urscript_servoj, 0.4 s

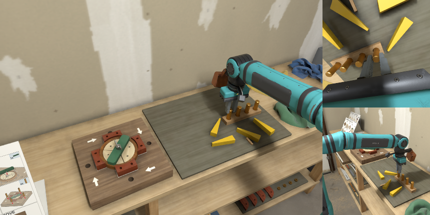R joints -16 -4 106 0 78 7, 589 145 946, 0 -1 -100, -16 99 -1, 18. Camera -212 538 1710, 74 -8 -67, -11 -99 -1
servoj([-0.2708, -0.0784, 1.8497, -0.0064, 1.3661, 0.1160])
rq_move(213)

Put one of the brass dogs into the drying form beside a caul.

servoj([-0.2753, -0.0850, 1.7259, -0.0061, 1.4959, 0.1197])
rq_move(254)
